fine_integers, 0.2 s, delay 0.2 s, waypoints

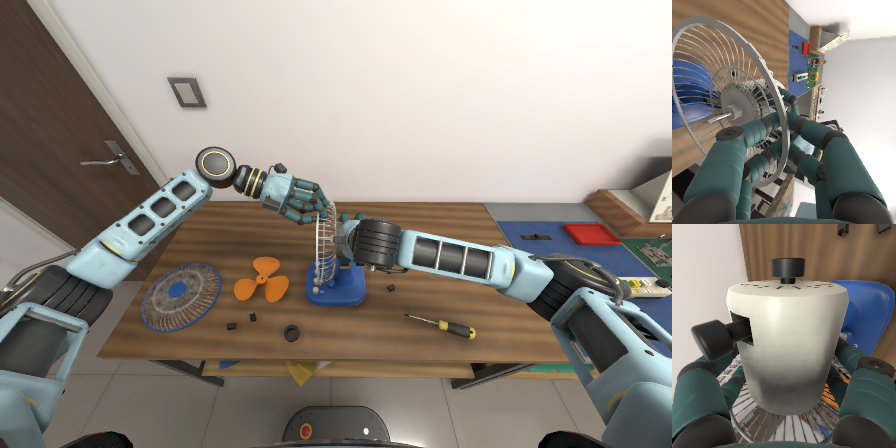R 498 -33 236, 65 14 -75, -76 1 -65, 81, tips 19 -46 131, 19 51 131, -19 51 132, -19 -47 132. L 501 31 333, -2 -88 -47, -1 -47 88, 0, tips 19 4 130, 19 -7 131, -19 -7 131, -19 5 130. Base. Head 0 47. Camera 136 0 680, 68 0 -73, 0 -100 0
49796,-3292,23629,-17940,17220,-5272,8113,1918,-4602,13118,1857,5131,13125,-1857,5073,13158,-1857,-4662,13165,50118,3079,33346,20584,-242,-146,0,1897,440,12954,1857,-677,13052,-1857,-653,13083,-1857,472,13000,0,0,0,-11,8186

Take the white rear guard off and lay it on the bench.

49716,-3536,23773,-17994,17197,-5346,6720,1903,-704,12322,1757,-964,11224,-1957,-1427,11258,-1957,1338,11158,50094,4584,33520,20649,-279,-65,0,1797,-2760,10354,1857,3823,8252,-1857,4047,8083,-1857,-3828,8400,-57,-56,-2,-17,8187
